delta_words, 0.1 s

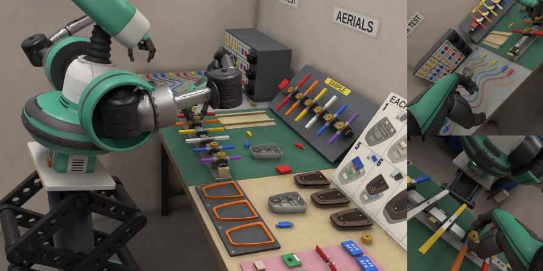R -2 596 1425, 1 100 -1, -92 0 -38, 17, tips 15 32 124, 24 64 125, 6 65 125, -10 40 62, -21 39 56. L -237 498 1784, 0 100 0, -100 0 -5, 50, tips 15 -14 125, 24 -79 125, 7 -80 125, -10 -40 66, -21 -39 59. Base. Camera 670, 1 42 91, 100 -4 0

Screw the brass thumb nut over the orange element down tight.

R near 1 cw 29 close 15t502515495i499492498m500491497r500500497l501501498 L right 0 close 1t500501500m500500500r500500500l500500500 B500500500
